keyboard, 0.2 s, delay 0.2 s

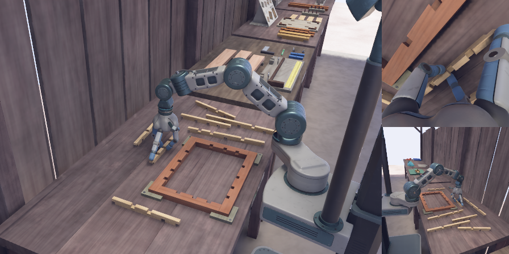R -73 854 1308, 0 100 0, -92 0 38, 11, tips 0 -14 158, 124 0 138, 0 16 158, -124 0 138. Base. Camera 876, 2 50 86, 100 -4 0

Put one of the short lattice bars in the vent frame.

> d6 r24 s6 q3 x11 thumb 0 5 -4 index -2 0 2 middle 0 -8 -7 ring 2 0 2
